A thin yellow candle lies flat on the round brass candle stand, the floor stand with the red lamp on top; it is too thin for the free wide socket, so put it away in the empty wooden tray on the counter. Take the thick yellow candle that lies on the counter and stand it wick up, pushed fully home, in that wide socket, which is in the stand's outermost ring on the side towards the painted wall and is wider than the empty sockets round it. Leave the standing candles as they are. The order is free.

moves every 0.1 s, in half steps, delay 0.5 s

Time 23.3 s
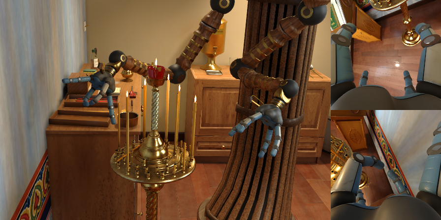C521 R419660661464557426435542563020t500480662i645500659m500519663r355500658e515655783 L594684630445571456436498576195t500610679i610500679m500390679r390500679e598638759

Re479528494 L504542501e501544498
Re479526494 L502542501e499542497
Re479524494 L503542499e499542497
Re479524494 L503540499e499542497
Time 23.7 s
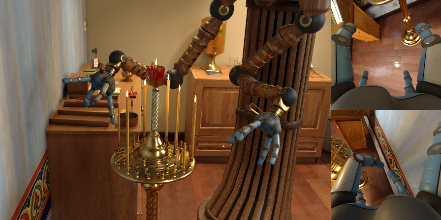C521 R419660661464557426435542563020t500480662i645500659m500519663r355500658e511661782 L594693630445571456435498576195t500610679i610500679m500390679r390500679e598648759

R504498501e479524494 L504538501e499542497
Re479524494 L504538501e499542497
Re477524493 L502536501e501542498
Re477522493 L502534501e499542497
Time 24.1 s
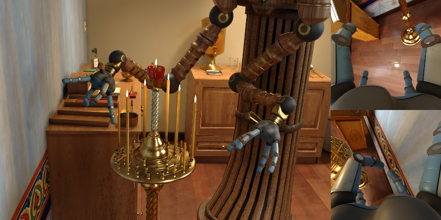C521 R419660661464557426435542563020t500480662i645500659m500519663r355500658e507668781 L594702630445571456436498576195t500610679i610500679m500390679r390500679e598657759

Re477522493 L504532501e499542497
Re479518494 L504530500e499536497
Re483514493 L503528499e501530498
Re485512494 L502526501e501526498
